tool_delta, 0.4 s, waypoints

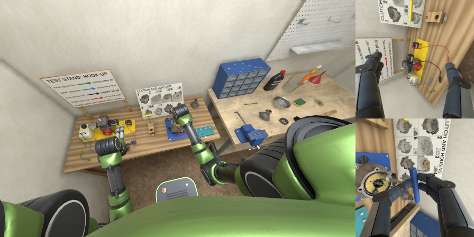R -36 733 510, -30 60 74, -23 -80 55, 7, tips 0 -13 144, 12 12 146, -12 12 146. L -328 687 287, -21 64 74, 18 76 -62, 126, tips 0 75 145, 12 -74 147, -12 -74 147. Base. Head -12 58. Camera 1834, 0 85 53, 100 0 0

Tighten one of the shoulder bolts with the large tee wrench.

R496507511500404570493t500524487i500480490m500478490 L500500501 B500500500
